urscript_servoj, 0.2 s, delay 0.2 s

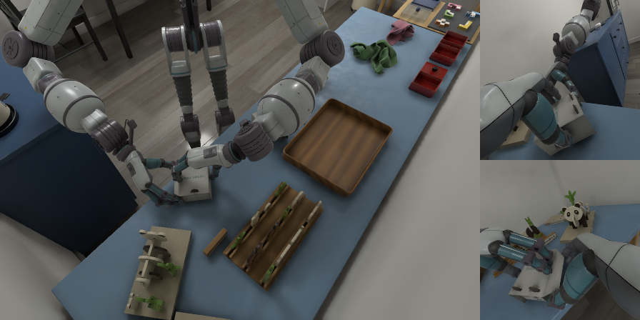R joints 26 53 -40 107 48 -22 70, 621 -165 838, 11 81 -58, 98 -19 -8, 90, tips 21 3 154, 30 113 155, 6 113 154. L joints 61 27 -62 87 97 -57 -60, 626 -94 866, -4 -30 -95, 10 95 -30, 87, tips 21 -4 154, 30 -113 155, 6 -110 154. Torso joints 535. Base. Camera 1099 -62 1631, -54 13 -83, 23 97 0
servoj([0.4612, 0.9179, -0.7016, 1.8657, 0.8395, -0.3806, 1.2142]) # right
rq_move(63) # right
set_thumb([0.021, 0.003, 0.154]) # right
set_index([0.030, 0.113, 0.155]) # right
set_middle([0.006, 0.113, 0.154]) # right
servoj([1.0578, 0.4685, -1.0892, 1.5170, 1.6847, -0.9943, -1.0416]) # left
rq_move(69) # left
set_thumb([0.021, -0.004, 0.154]) # left
set_index([0.030, -0.113, 0.155]) # left
set_middle([0.006, -0.110, 0.154]) # left
set_torso([0.535])
set_base([0.000, 0.000, 0.0000])

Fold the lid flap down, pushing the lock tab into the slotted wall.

servoj([0.4597, 0.9147, -0.7001, 1.8678, 0.8352, -0.3815, 1.2157]) # right
rq_move(74) # right
set_thumb([0.022, 0.008, 0.153]) # right
set_index([0.030, 0.110, 0.155]) # right
set_middle([0.006, 0.111, 0.154]) # right
servoj([1.0848, 0.4498, -1.1246, 1.5187, 1.6249, -1.0003, -0.9759]) # left
rq_move(22) # left
set_thumb([0.022, 0.008, 0.153]) # left
set_index([0.030, -0.121, 0.155]) # left
set_middle([0.005, -0.122, 0.155]) # left
set_base([0.000, 0.000, 0.0001])
